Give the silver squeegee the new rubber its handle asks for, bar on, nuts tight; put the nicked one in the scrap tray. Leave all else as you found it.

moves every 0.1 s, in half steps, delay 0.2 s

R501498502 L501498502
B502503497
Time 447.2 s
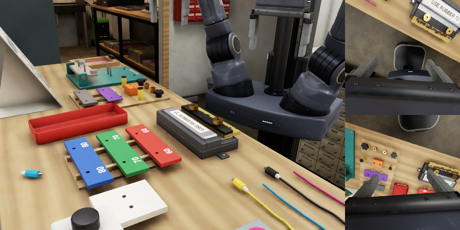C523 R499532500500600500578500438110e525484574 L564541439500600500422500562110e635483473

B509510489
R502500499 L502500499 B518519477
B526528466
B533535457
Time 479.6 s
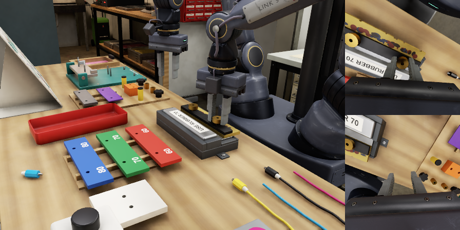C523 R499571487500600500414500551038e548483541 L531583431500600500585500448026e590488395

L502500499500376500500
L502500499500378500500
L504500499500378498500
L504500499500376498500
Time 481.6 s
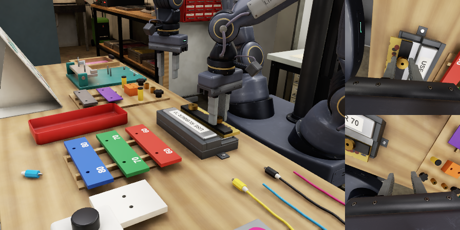C523 R499571487500600500414500551038e548483541 L531583431500600500431500428026e594481418

L502500500500448500500e500496541
L502500500500450500500e501496579
L500494500500466502500e504498573
L500488500
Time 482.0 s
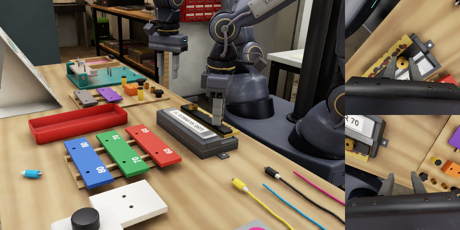C523 R499571487500600500414500551038e548483541 L531583431500600500474500403026e595480423

L500490498500498500500e505500514
hold
hold
L502498500
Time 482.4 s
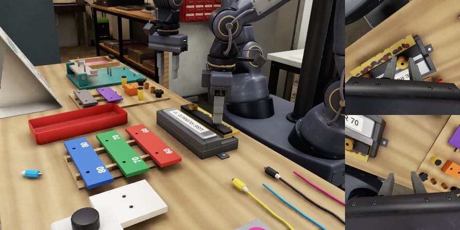C523 R499571487500600500414500551038e548483541 L531582431500600500489500401026e596480433

hold
L502490500
L504482499500502500500e512498503
L510480486500522502500e519498505
L519486472500548502500e522496495
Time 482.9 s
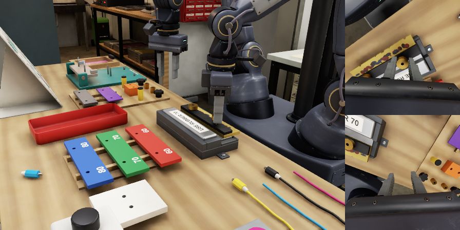C523 R499571487500600500414500551038e548483541 L531581431500600500489500401026e596480433

R505498497 L522492470500550500500
R506500491 L516496479500536500500
R509502490 L510500486500524500500
R509500490 L509500488500522500500
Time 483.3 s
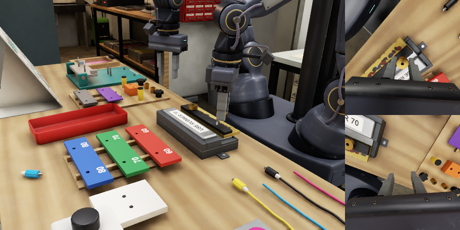C523 R499571487500600500414500551038e548483541 L534578426499600500465500406026e601479432

R509498490 L511498488500522500500
R509500490 L512498486500520500500
R509500490 L510498486500522500500
R509500490 L509500488500522500500
